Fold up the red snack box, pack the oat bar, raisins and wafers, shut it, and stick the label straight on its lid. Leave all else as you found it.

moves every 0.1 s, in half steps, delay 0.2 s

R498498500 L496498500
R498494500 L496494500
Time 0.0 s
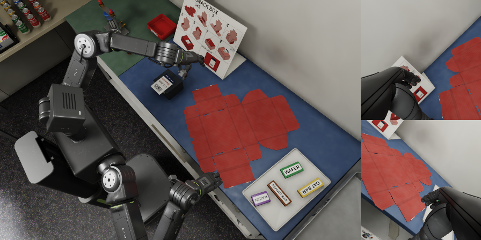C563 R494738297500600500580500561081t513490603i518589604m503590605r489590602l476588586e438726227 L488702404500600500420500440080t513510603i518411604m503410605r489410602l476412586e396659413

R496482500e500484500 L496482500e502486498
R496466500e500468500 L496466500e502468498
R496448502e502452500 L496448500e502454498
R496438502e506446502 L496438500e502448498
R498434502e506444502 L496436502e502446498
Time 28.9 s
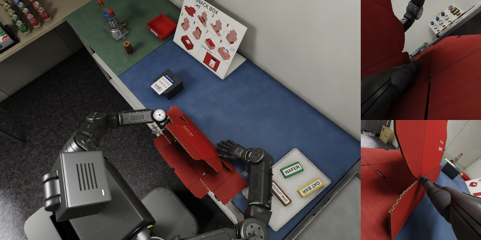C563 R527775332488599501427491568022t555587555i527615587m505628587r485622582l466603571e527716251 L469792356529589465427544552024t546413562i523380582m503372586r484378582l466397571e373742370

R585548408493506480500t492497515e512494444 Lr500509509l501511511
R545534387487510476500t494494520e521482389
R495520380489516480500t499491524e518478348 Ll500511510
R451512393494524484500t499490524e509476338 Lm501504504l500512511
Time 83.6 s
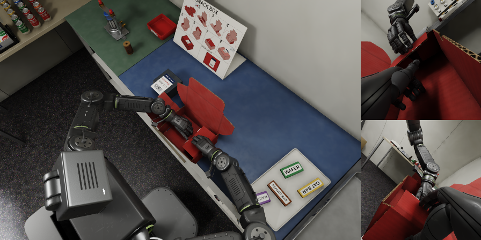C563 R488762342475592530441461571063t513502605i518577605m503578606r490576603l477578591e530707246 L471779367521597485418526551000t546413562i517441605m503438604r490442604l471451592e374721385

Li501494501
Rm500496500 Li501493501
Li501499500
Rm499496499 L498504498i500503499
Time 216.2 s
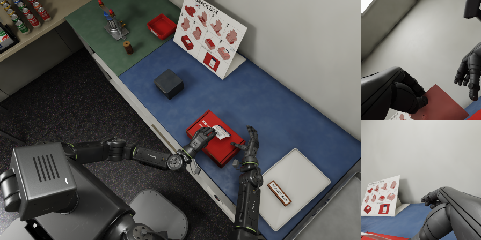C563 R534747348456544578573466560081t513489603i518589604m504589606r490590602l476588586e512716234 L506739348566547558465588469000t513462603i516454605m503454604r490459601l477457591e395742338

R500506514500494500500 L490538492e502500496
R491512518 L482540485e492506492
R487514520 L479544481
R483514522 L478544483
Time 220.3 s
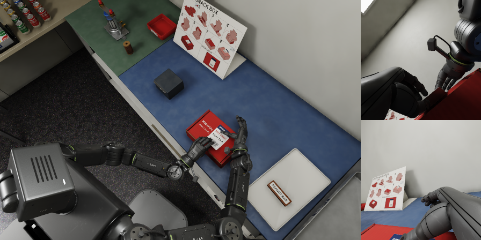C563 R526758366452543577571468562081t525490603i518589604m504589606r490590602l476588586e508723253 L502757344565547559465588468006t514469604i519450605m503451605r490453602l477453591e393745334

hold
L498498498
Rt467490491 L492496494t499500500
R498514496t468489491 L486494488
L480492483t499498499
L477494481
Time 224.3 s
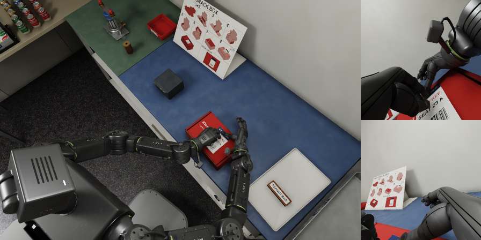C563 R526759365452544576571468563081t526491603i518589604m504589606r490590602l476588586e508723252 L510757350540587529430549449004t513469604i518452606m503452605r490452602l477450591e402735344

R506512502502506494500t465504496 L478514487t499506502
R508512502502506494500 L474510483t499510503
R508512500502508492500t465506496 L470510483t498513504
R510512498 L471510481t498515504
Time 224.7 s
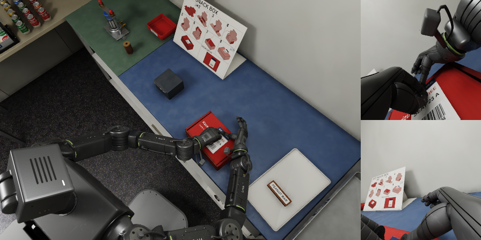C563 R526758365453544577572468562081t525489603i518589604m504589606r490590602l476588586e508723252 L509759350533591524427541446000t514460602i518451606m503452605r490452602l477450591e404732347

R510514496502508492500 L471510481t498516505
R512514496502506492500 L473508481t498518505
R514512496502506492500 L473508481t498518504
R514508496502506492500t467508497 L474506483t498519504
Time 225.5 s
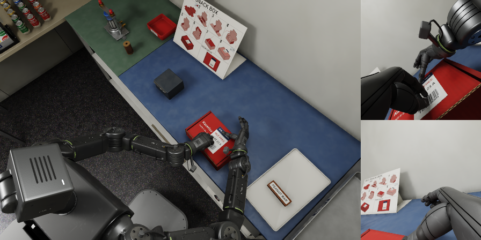C563 R528757365459544580576468556081t520488603i518589604m504589606r490590602l476588586e506725250 L500758344533591524426541446003t512468605i518452606m503452605r490452602l477450591e397736347

R498470496t490503498 L494470498t501490499
R496482496t508497502 Lt501488498
Rt518495503 Lt500491498
Rt517495502
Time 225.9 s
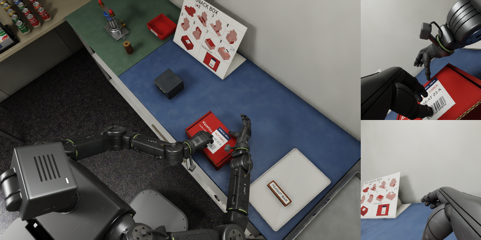C563 R530751365460544580576466556081t491496600i518589604m504589606r490590602l476588586e509722247 L500752343533592523426540446013t512478606i518452606m503452605r490452602l477450591e398735348

Rt511497501
Lt500499500
hold
R496498500t501500500 L496498498
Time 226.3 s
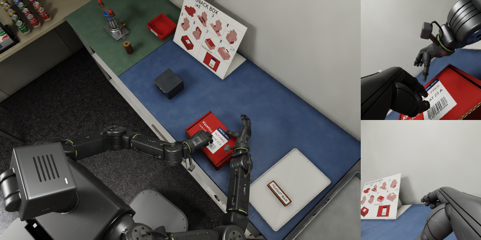C563 R530750364460544581575466556081t510490603i518589604m504589606r490590602l476588586e509722247 L499751343533591524426540446005t512470604i518452606m503452605r490452602l477450591e398735348

R496496500 L494498496
R496496502 L494498496
hold
L496498498
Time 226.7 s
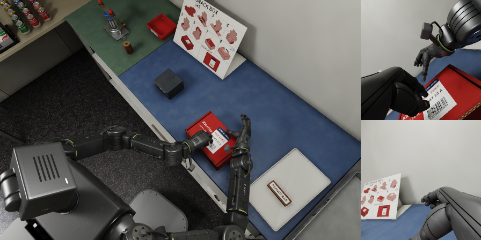C563 R529750364460544581575465556081t512489603i518589604m504589606r490590602l476588586e509722247 L499751343533591524426540446004t512469604i518452606m503452605r490452602l477450591e398735348

hold
hold
R498494490 L490496508t500503500i500497500m500497500r500497500l500497500
R499490476 L481490517502500498500t500509500i500492500m500491500r500492500l500492500
R501480452 L467480537504500496500t500514500i500487500m500487500r500491500l499488501
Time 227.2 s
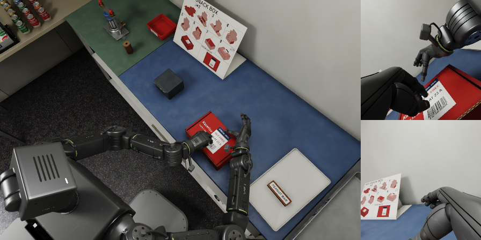C563 R529749365460544581575465556081t513490603i518589604m504589606r490590602l476588586e509722247 L499751343533591524426540446005t512469604i518452606m503452605r490451602l477449591e398735348

R502472430 L452470555506500492500t500517500i500484500m500485500r500488500l499486501
R503464410 L440462572506500490500t500514500i500486500m500486500r500486500l500489500
R503460400500500500500 L432456582508500488500l501493499
R505456394 L428454586508500488500m500496500r500493500l500495499
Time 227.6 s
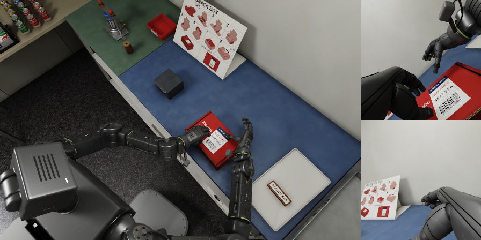C563 R530746356461544581575465556081t512489603i518589604m504589606r490590602l476588586e510720240 L494747349535590526427543447036t512485605i518436606m503436605r490439602l476435592e393735352

R505456392500500500500 L427454588508500488500l500497500e416478556
R505458396 L432456584508500488500e418474552
R505462406 L438458576508500490500
R502470426 L448468561506500492500
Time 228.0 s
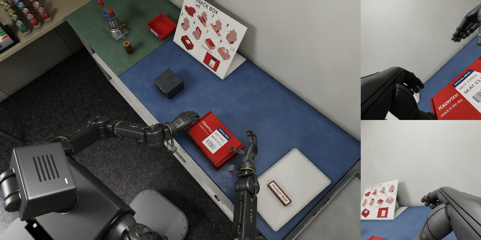C563 R532740339461544581576466555081t512489603i518589604m504589606r490590602l476588586e511714224 L483740364541586529430551449048t512491605i518430606m503430605r490430602l477428592e379733360

R499478448 L463476543
R499488470
L490494512502498498500
R498496496500500500500
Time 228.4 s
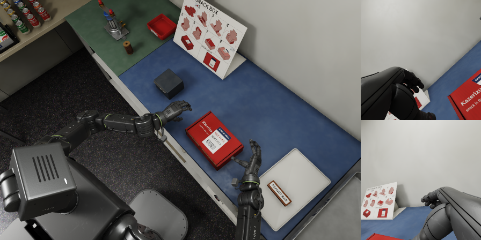C563 R533735327461544581576466555081t512489603i518589604m504589606r490590602l476588586e509707212 L475735373545584532432555451048t512491605i518430606m503430605r490430602l477428592e369730366

hold
hold
hold
hold
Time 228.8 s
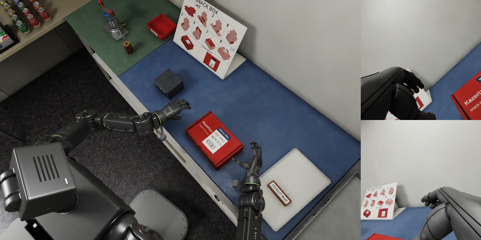C563 R533735327461544581576466556081t512489603i518589604m504589606r490590602l476588586e509706210 L475734374545583533433556451048t512491605i518430606m503430605r490430602l477428592e367729367

hold
hold
hold
hold
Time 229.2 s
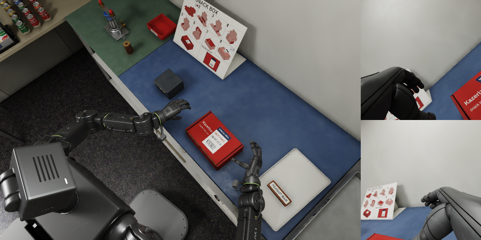C563 R533735327461544581576466556081t512489603i518589604m504589606r490590602l476588586e509706210 L475734374545583533433556451048t512491605i518430606m503430605r490430602l477428592e367729367

hold
hold
hold
hold
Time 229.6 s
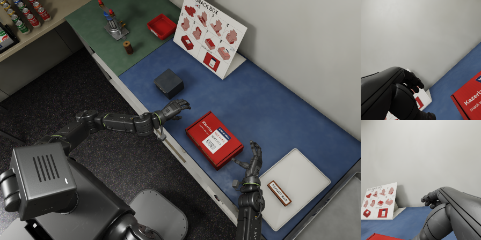C563 R533735327461544581576466556081t512489603i518589604m504589606r490590602l476588586e509706210 L475734374545583533433556451048t512491605i518430606m503430605r490430602l477428592e367729367

done
